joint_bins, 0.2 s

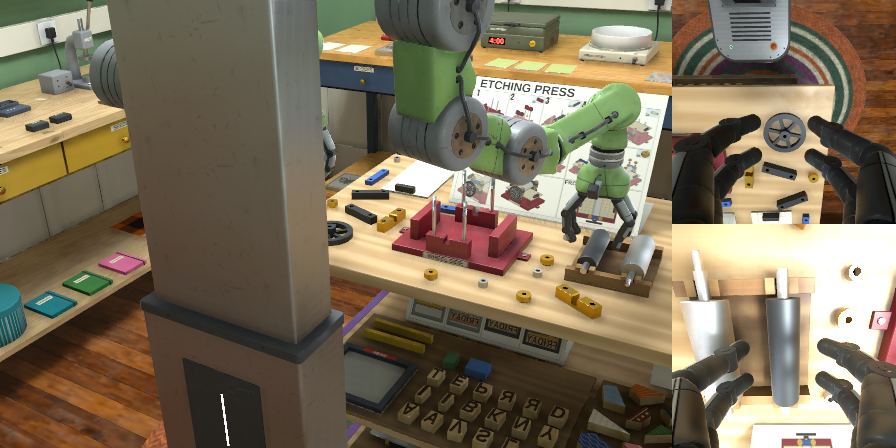R joints 17 4 49 42 141 117 31, 535 -338 64, 0 0 -100, -3 100 0, 64, tips 18 -40 147, 18 40 147, -18 40 147, -18 -40 147. L joints -2 -52 74 96 106 164 16, 332 187 177, 0 0 -100, 4 100 0, 44, tips 18 30 146, 18 -30 146, -18 -30 146, -18 29 146. Torso joints 813. Base. Camera -787 -594 715, 76 49 -43, 52 -85 -4

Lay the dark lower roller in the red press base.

128 128 123 129 132 120 132 109 128 130 128 128 126 128 128 126 128 128 130 128 128 128 128 128 128 128 128 88 128 128 128 128 128 128 128 128 128 128 128 128 128 128 128 128
